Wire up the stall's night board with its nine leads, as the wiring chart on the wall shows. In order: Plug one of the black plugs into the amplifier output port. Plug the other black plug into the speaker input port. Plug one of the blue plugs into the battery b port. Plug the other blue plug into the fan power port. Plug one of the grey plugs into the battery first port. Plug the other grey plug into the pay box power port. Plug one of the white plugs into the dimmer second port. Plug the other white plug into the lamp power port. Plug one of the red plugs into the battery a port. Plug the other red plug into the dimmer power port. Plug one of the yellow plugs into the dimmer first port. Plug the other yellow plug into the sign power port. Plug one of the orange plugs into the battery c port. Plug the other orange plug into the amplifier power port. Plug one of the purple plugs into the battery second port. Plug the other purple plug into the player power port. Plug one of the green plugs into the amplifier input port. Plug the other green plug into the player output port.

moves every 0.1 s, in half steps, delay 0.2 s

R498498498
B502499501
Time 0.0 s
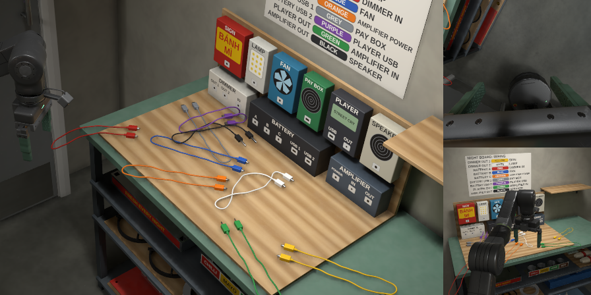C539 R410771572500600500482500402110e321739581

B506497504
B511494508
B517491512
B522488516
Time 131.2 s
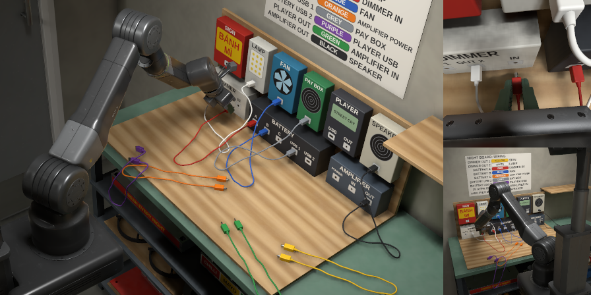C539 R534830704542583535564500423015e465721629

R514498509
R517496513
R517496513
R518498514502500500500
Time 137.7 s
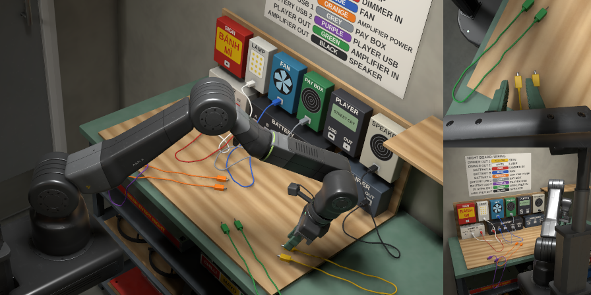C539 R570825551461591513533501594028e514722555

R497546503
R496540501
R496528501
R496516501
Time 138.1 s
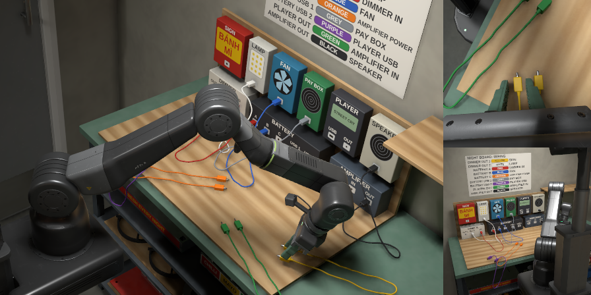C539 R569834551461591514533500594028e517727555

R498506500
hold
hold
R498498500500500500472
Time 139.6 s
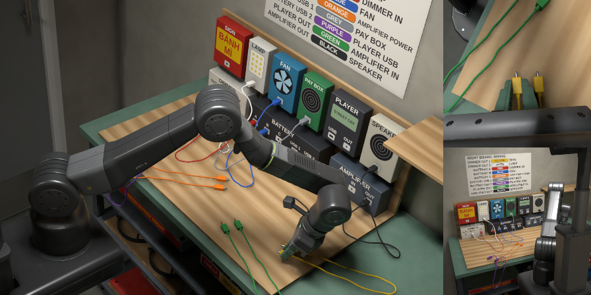C539 R569834552462591515535500594015e516726555

R445426584496548493500
R441438591494552493500
R439444594492552494500
R439450594492554494500
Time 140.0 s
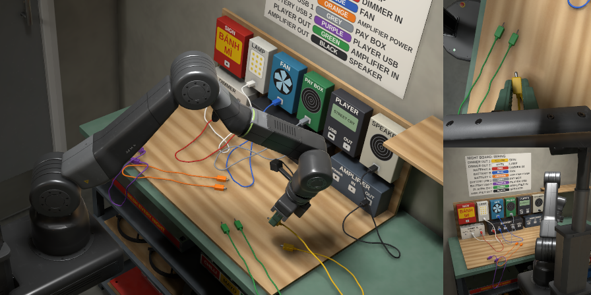C539 R559817567473594521561500579015e500707561

R438456596493554495500
R436460599493554497500
R436464599493554497500
R434470599496552499500
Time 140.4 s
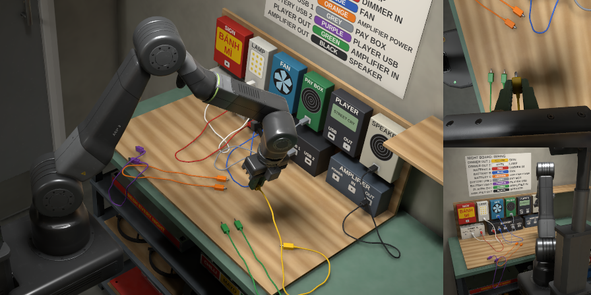C539 R546806588487596524588500548015e480692568

R435474601496550499500
R437478601496550501500
R437482602498550500500
R435486603500550500500
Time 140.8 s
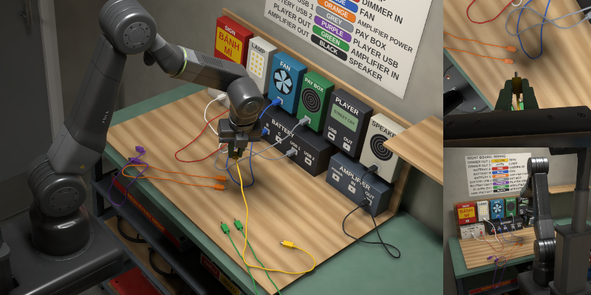C539 R532800611498598522600500509015e463685574

R436488605500548500500
R438492604500548502500
R438496604502548502500
R438498604502546500500
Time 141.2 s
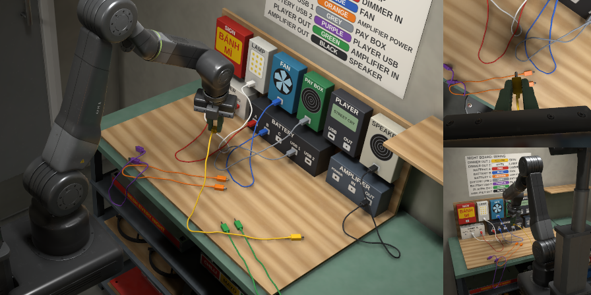C539 R518796634506598520596499472015e453683581

R440498604502544500500
R442500605502544500500
R448506606504542499500
R469524608505528497500
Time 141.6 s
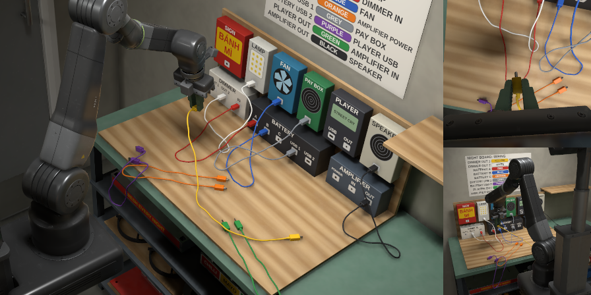C539 R505796658513598516580499440015e447685591

R492542609509514494500
R508550609510506491500
R515550609512502489500
R517542613511500487500
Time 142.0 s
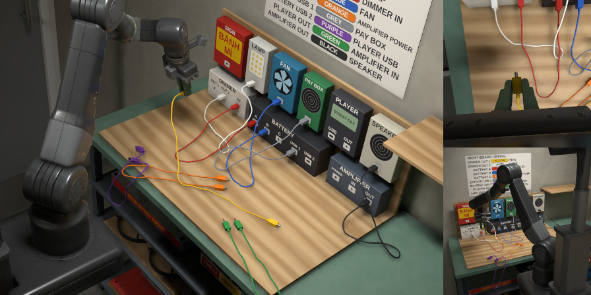C539 R497801683519597516565499424015e445694608

R519536612511500487500
R524554597510500490500
R530576579509500494500
R541574563505500497500
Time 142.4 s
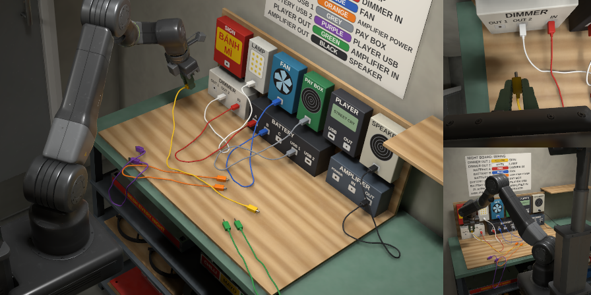C539 R501811708528593522564499423015e447708626

R548558549503500497500
R540536532
R527520519
R516506507
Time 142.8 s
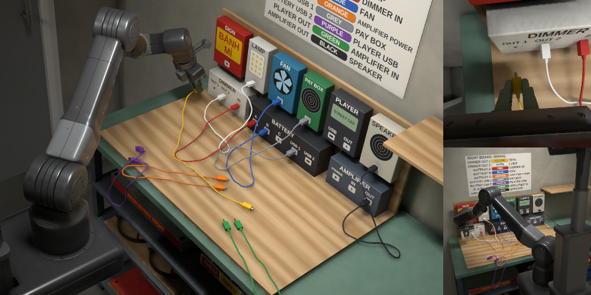C539 R508827724531592526564500423015e452727639

hold
hold
hold
hold
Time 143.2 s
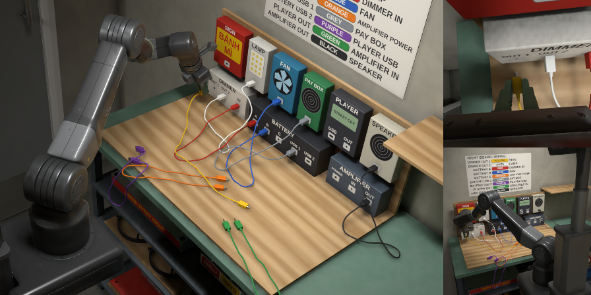C539 R512830727531591526564500423015e454732641

hold
R501498496
R503498493
hold
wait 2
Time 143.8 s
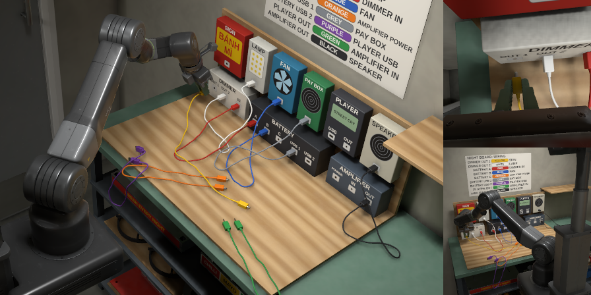C539 R513830726531591526564500423015e454731641

R508496506
R515496513
R517498513
R514498509
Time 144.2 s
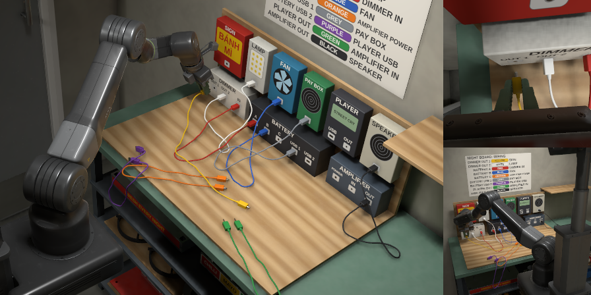C539 R514829728531591526564500423015e455732641

R515498511
R517498513
R520496514
R520498514
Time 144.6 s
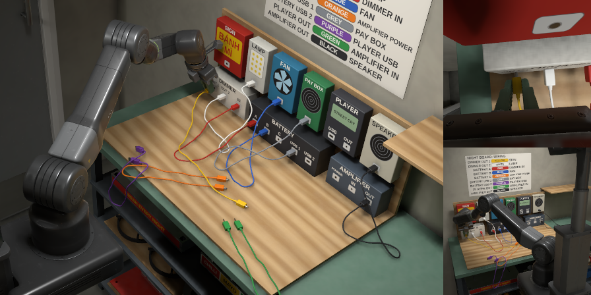C539 R517830730531592526564500423015e456736643

hold
hold
R502496502
R500496498
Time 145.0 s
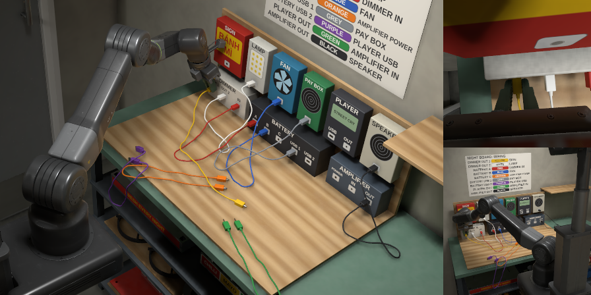C539 R519830731530592525564500423015e458740644

R497496497
hold
hold
hold
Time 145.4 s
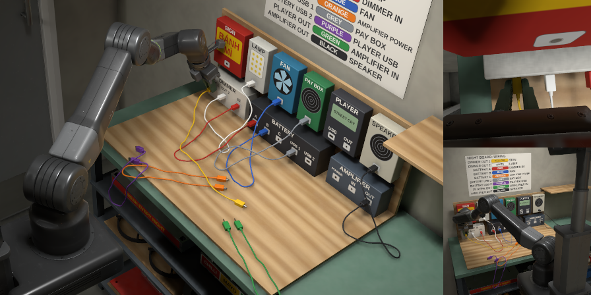C539 R519830731531591526564500423015e457739643

hold
R500496498500498500513
hold
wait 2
R499498496
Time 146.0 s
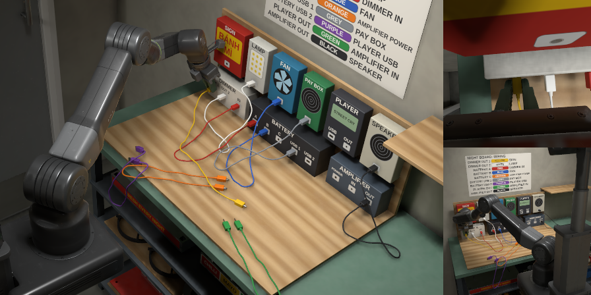C539 R519830731531591526565500424015e457738643

hold
R496490491500502500500
R488472482
R487444470500504500500
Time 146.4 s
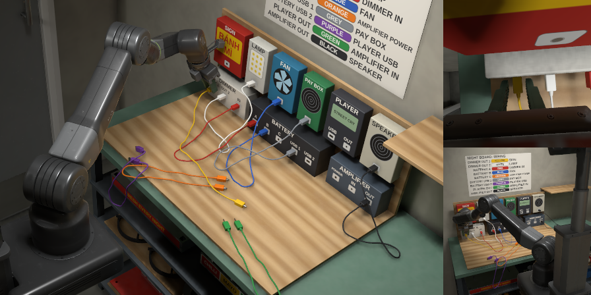C539 R518830731531591526565500424028e457738643

R492416457500510500500
R503396450500514500500
R513388450500516500500
R523388450500520500500
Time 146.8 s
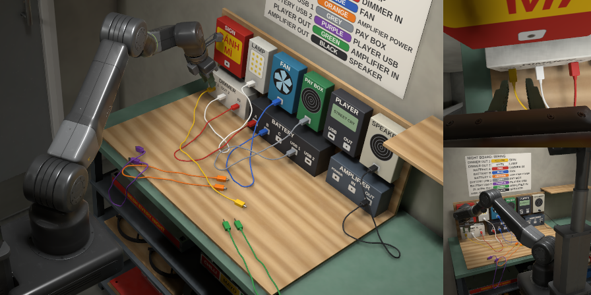C539 R516818726532591525561500421028e455727638

R531390448500522500500
R536394441500524500500
R542402431500528500500
R547420418500534500500
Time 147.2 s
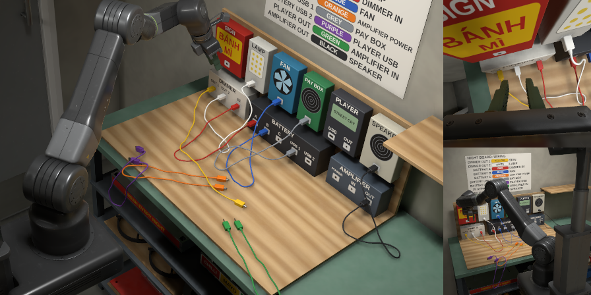C539 R521794715536591520549500413028e454713627

R552444402500540498500
R553470390500542498500
R552494384500544500500
R549510382500544500500
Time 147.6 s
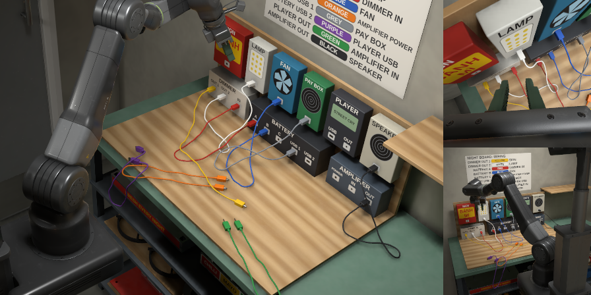C539 R531776697540591511525500403028e456704617

R543522382498544498500
R534530379498542498500
R528536381500540498500
R522542382500538498500
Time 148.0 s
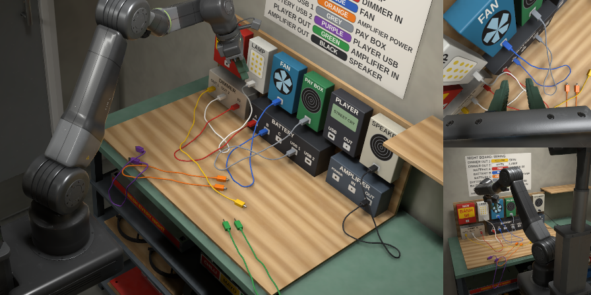C539 R542778671542591497492500400028e459698607

R517546383498538500500
R511550385498536500500
R504552384500534498500
R501552385500532498500
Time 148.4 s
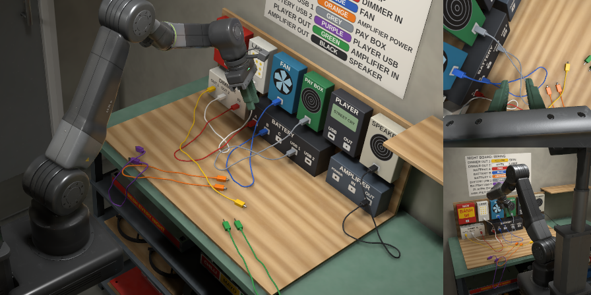C539 R548788645540590484463500407028e463694599

R497552388500532500500
R495552397498530500500
R494546409498524500500
R492536430500518500500
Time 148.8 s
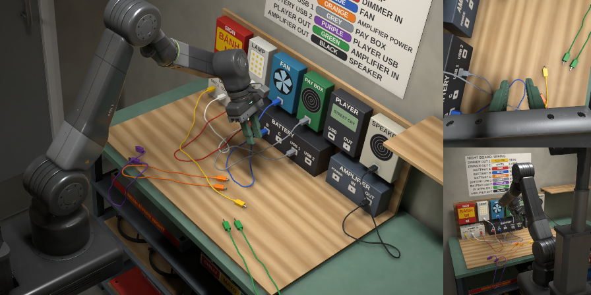C539 R548800620535590475440500420028e466693593

R493522452500514498500
R496512474
R498504490500502500500
hold
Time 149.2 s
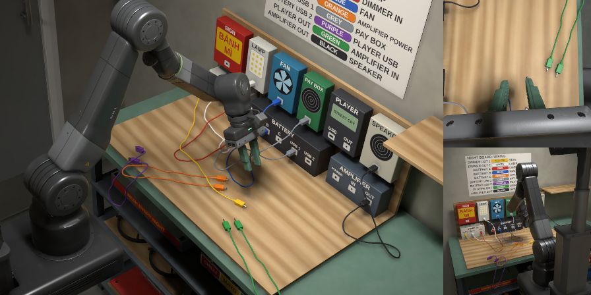C539 R547808604531590469429500430028e470693590

hold
hold
hold
R496500501
hold
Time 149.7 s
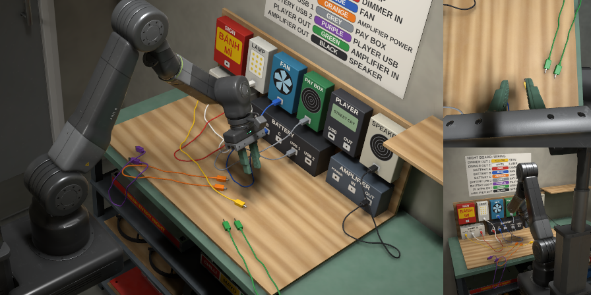C539 R547809603530590469428500430028e470693589

hold
hold
R495514497500496500500
R488532494500490500500
R484550493500486500500
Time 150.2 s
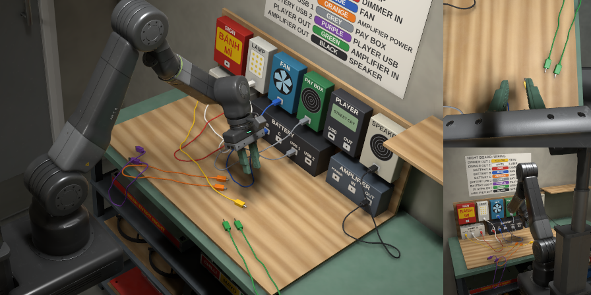C539 R547809603530590469428500430028e470693589

R482564492500482500500
R482572492500482500500
R484572491500482500500
R486568493500486500500
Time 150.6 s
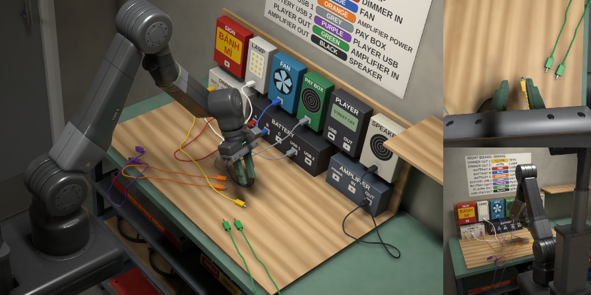C539 R544820602533590472436500423028e473696592

R488560494502490500500
R491542498
R496526499500498500500
R498512498
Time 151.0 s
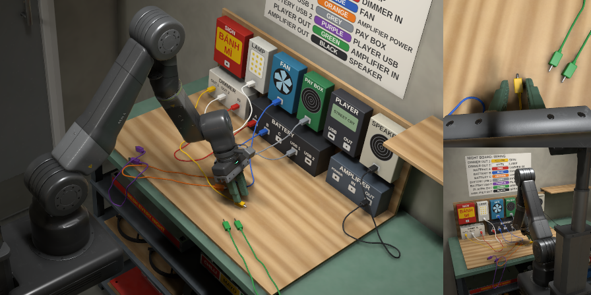C539 R541835601536590475444500417028e481703596

hold
hold
hold
R498498500500500500472
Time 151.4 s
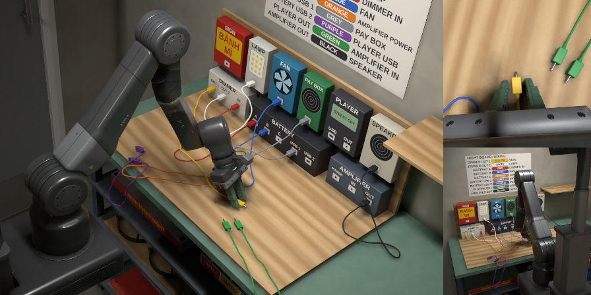C539 R541839601536590476445500416028e483705597

hold
hold
R500500498
hold
hold
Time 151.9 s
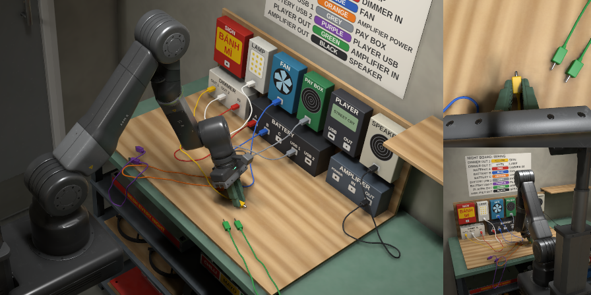C539 R541839601536590476445499416015e483705597

R498496500
R496484511
R496468528502498500500
R491446551500496500500
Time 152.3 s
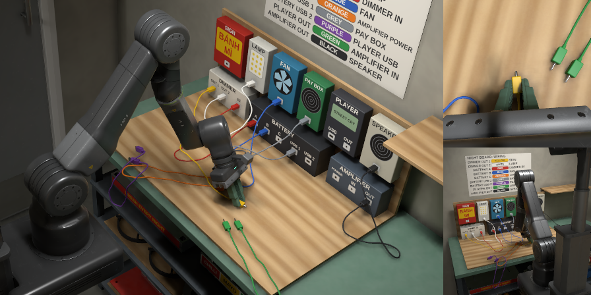C539 R541838601536590476445499416015e482705597

R486432573500492500500
R480436591500482500500
R477448599500474500500
R475460608500468500500
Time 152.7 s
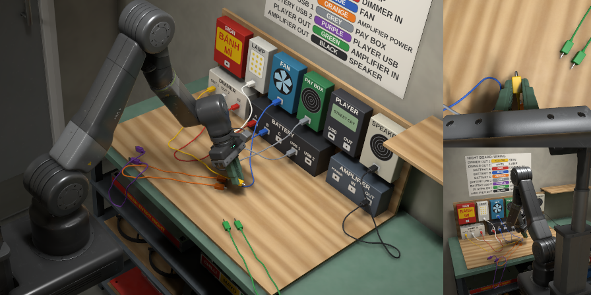C539 R539826614538590478450500414015e473699598

R472470611500462500500
R470474611500458500500
R468474612502458500500
R468472612502460500500
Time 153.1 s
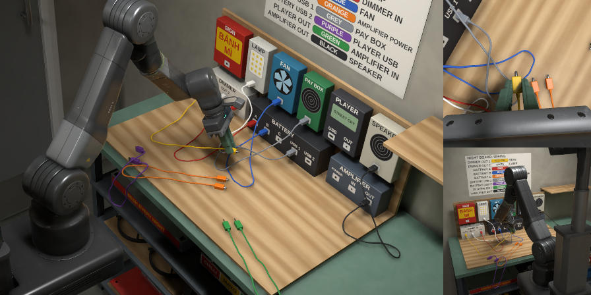C539 R533818639542590488474499403015e464697603

R470470611500460500500
R470466611500460500500
R469464609502460502500
R469464609502460502500
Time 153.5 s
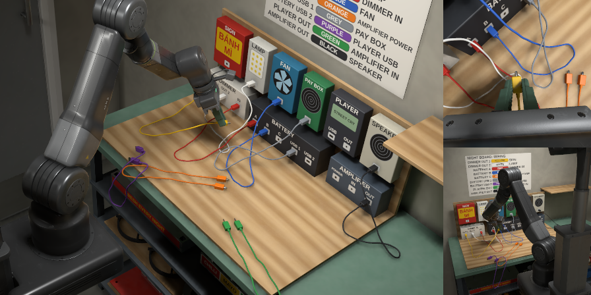C539 R526812664544590502505499400015e457698609

R469464608500460500500
R468466610500460500500
R468472612502460500500
R474484612502460500500
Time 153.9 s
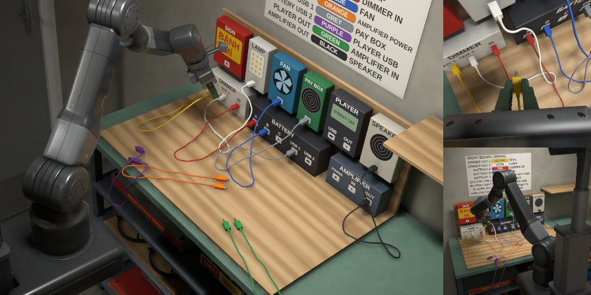C539 R519804689541590515536499407015e452701615

R484494608502464500500
R507502595502474502500
R529508573500484502500
R535508545500492500500
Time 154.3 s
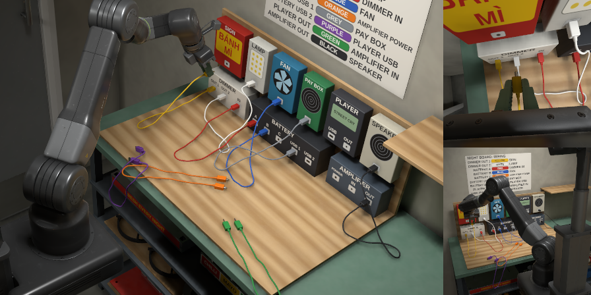C539 R514802714535590526560500420015e451709625

R526504523
R512498508
R502498502502500500500
R500498498
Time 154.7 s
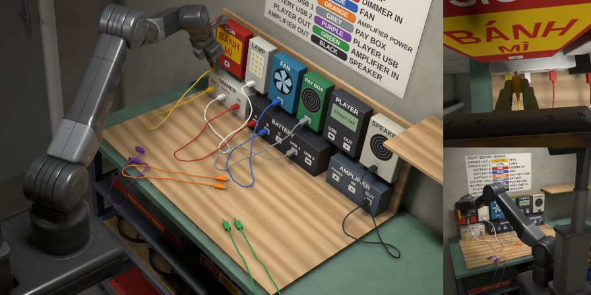C539 R521804724533590527564500423015e455720633

hold
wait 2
R501496496
R501496494
hold
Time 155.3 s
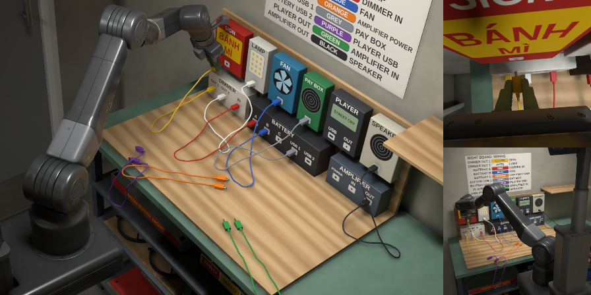C539 R521803724533590528564500423015e456721633

hold
hold
R509498504
R517498511
R517498513
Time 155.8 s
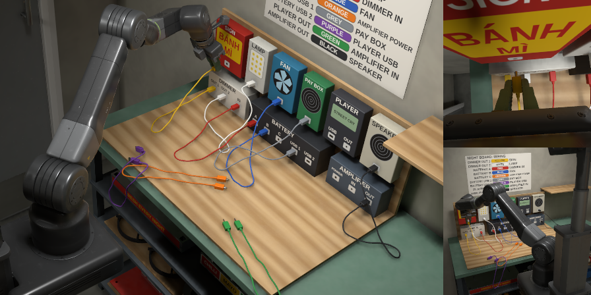C539 R521803724533590528564500423015e456720633

R514498509
R517496511
R520498514
R517498513
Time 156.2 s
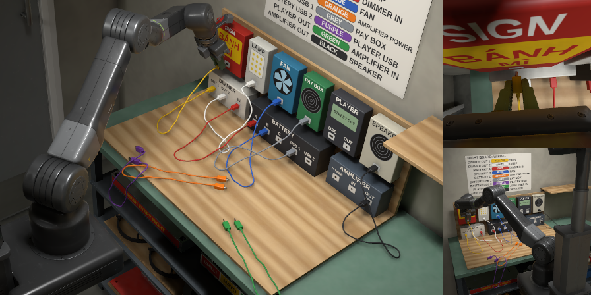C539 R524803727533590528564500423015e458724635

R518498514
R515500511
hold
R505498503
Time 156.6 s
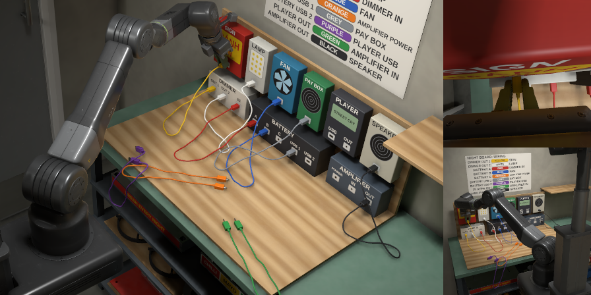C539 R527803729532591527564500423015e460730637

R500498498
hold
R500498498
hold
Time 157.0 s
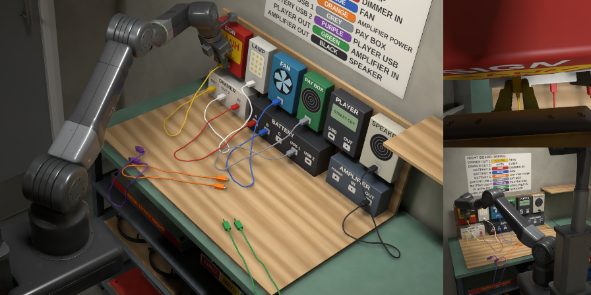C539 R527803729533590527564500423015e460728637

hold
R499496496
hold
hold
hold
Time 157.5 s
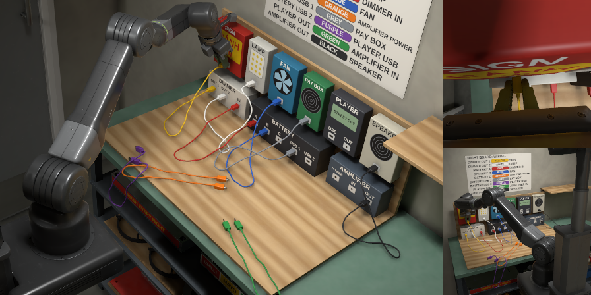C539 R527803729533590528564500423015e459728636

R499496496500500500513
hold
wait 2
R496496493
R486484485500502500500
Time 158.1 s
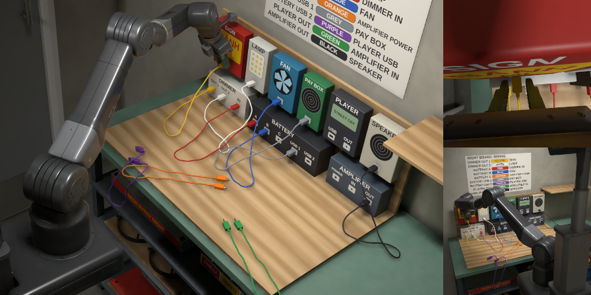C539 R527803728533590528564500423028e459727636

R476472465500504500500
R466468430500508500500
R467478401500516500500
R476496386500522500500
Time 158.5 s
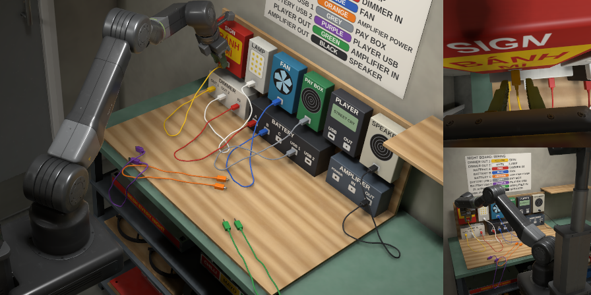C539 R524800725533590527563500423028e457722633

R492514383498524502500
R506524382498528502500
R517532383498530500500
R523536384498532500500
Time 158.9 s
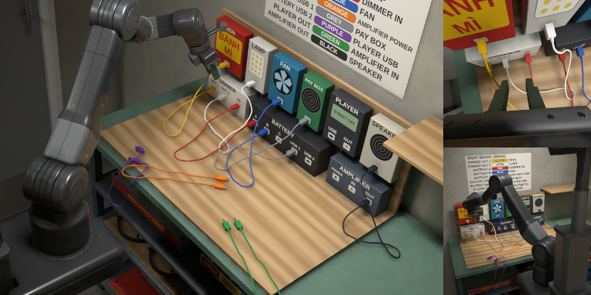C539 R519799702537590522551500414028e452705619

R525536386498532502500
R521536386500530502500
R515540386500528500500
R511538385498528500500
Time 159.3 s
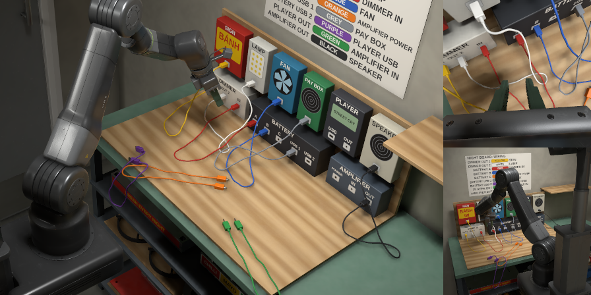C539 R524807676540591512529500404028e455699611

R506538384498528500500
R506536384500528500500
R506534390500528502500
R505528403500524502500
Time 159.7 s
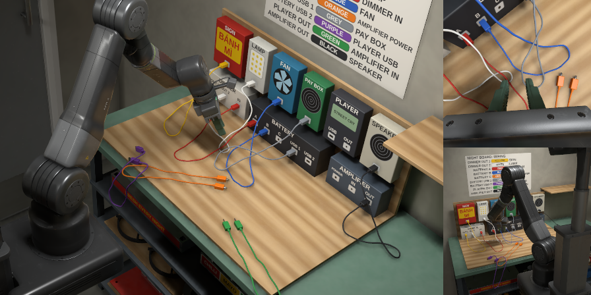C539 R526816651541591503508500400028e458696604

R503522421500520500500
R502514444498514500500
R501508467498508500500
hold
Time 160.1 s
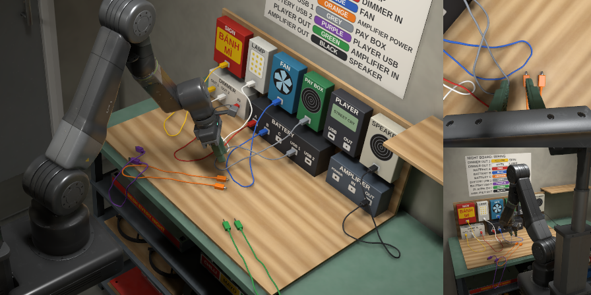C539 R528822630541591496489501401028e463694599

hold
hold
hold
hold
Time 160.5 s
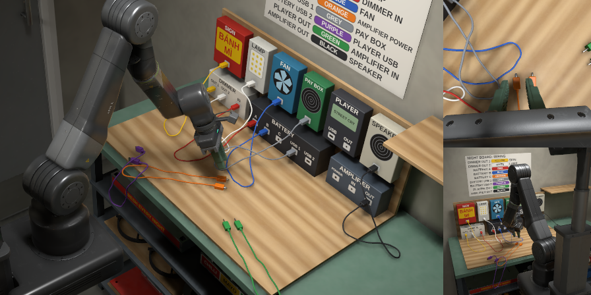C539 R528824626540591494486500401028e464694598

R498500498
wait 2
R498498500
R498498502
hold
R500498500
R500498500
